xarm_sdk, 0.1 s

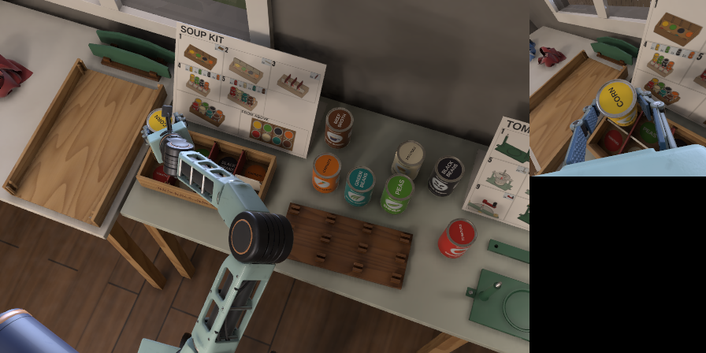R 630 293 171, 56 48 -67, 65 -76 0, 74. Camera -12 -242 1575, 37 15 -92, 26 -96 -6
arm.set_servo_cartesian([629.7, 292.9, 171.1, 179.9, -47.9, 40.6])
arm.set_gripper_position(454)

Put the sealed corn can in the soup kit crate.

arm.set_servo_cartesian([629.4, 291.9, 161.1, 179.9, -48.1, 40.5])
arm.set_gripper_position(395)
